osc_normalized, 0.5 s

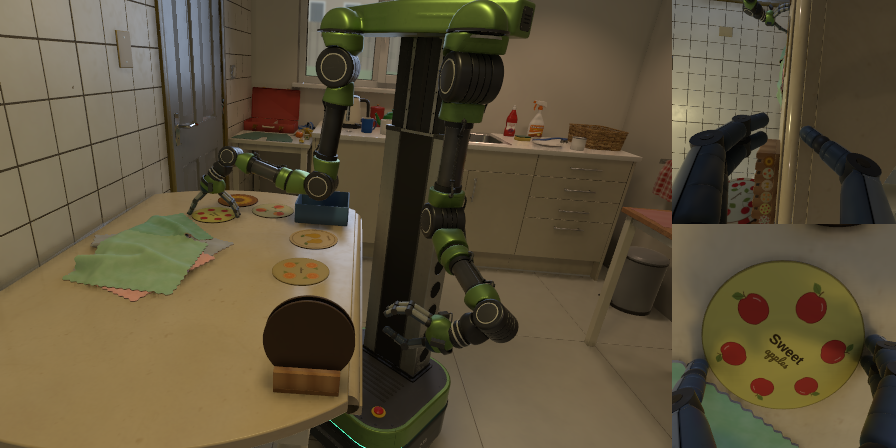R 316 -596 783, 0 0 -100, -74 68 0, 126, tips 0 -89 137, 12 88 137, -12 87 138. L 349 264 777, 39 -92 0, 0 0 -100, 34, tips 0 26 145, 12 -25 147, -12 -25 147. Base. Camera 1061 729 1342, -68 -64 -36, -70 71 6

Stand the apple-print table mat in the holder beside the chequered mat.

[0.009, 0.174, 0.001, -0.006, 0.002, 0.034, -1.00, 0.000, 0.000, 0.000, 0.000, 0.000, 0.000, 0.000, 0.000, 0.000, -0.001, 0.002, 0.000, 0.000, 0.000, 0.000, 0.45, 0.000, 0.000, 0.000, 0.000, 0.000, 0.000, 0.000, 0.000, 0.000, 0.000, 0.000, 0.000]
